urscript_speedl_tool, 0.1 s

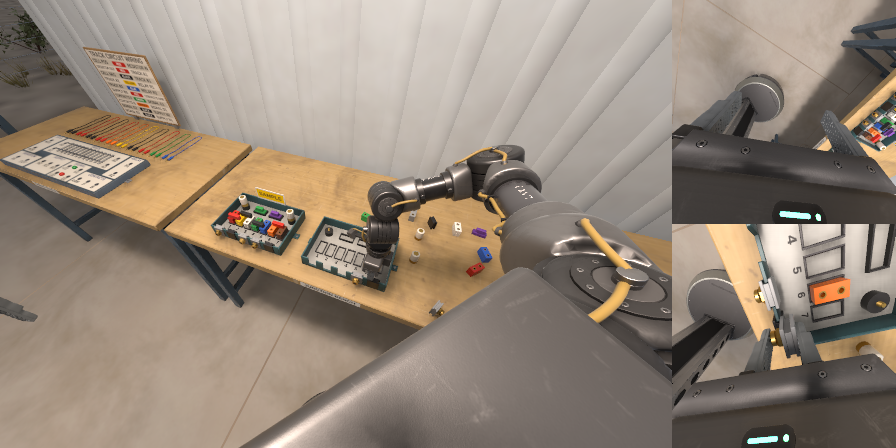R 116 666 383, 0 100 0, 39 0 92, 32. L -506 383 79, 0 100 0, 7 0 100, 110. Base. Head -28 49. Camera 756, 0 75 66, 100 0 0

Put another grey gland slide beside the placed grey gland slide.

speedl(in_tool([0.231, -0.044, 0.002, 0.00, 0.00, 0.00]), a=5) # right
rq_move(254) # right
speedl(in_tool([0.000, 0.000, 0.000, 0.00, 0.00, 0.00]), a=5) # left
rq_move(0) # left
set_base([0.000, 0.000, 0.00])
set_head([0.00, 0.00])
